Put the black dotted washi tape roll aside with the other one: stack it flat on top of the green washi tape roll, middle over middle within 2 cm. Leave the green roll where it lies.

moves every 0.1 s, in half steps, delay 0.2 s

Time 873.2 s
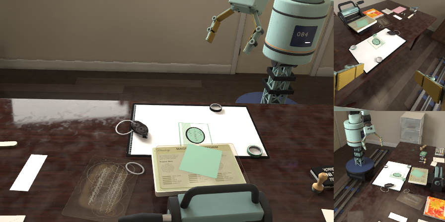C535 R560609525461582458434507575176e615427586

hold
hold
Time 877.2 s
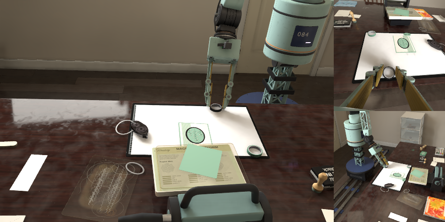C535 R551650487490578438401500517047e586472566

R503468492
R508452476
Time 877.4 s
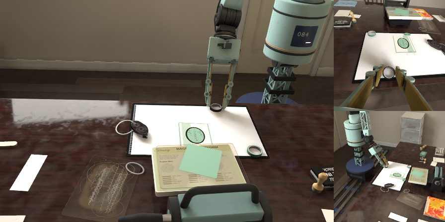C535 R551649487490578438401500517046e586472566

R515448458
R526448434503502500500
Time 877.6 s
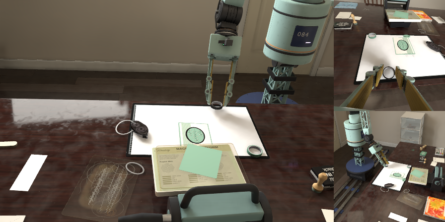C535 R551645487489578438401500517046e588469567

R534452415
R538464403500502500500
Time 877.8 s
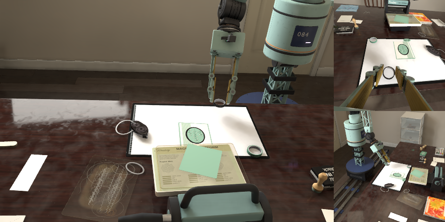C535 R553640481490578438401500517046e591465566

R536474399
R537482397499502502500
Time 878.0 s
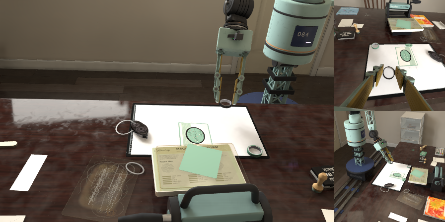C535 R557635472489579439402500517046e598462563

R540492394499504502500
R541500395
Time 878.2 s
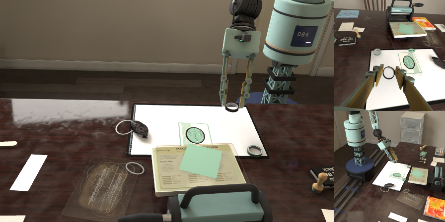C535 R561632461489579439402500518046e603462559

R539506398
R535512406497502500500
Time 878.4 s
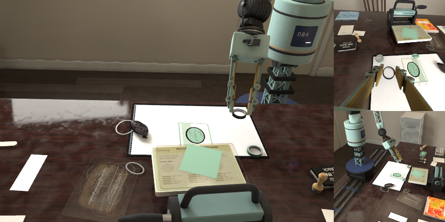C535 R565632450488579440402500519046e608464553

R530516417
R524524433
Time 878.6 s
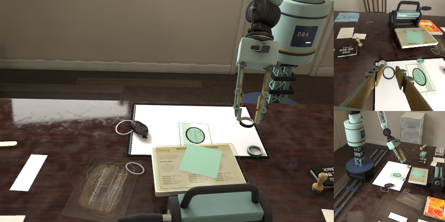C535 R569633440488579440402500520046e613467548

R517526449
R511524470
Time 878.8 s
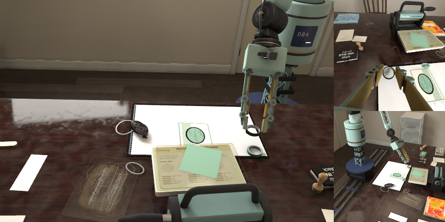C535 R572635431488579440402500520046e616471543

R502520484
R499512494
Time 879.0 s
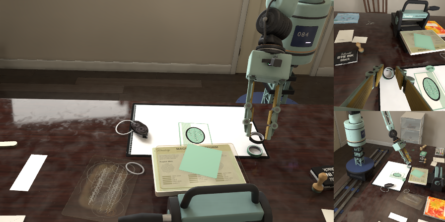C535 R574638427488579440402500520046e618475540

hold
hold
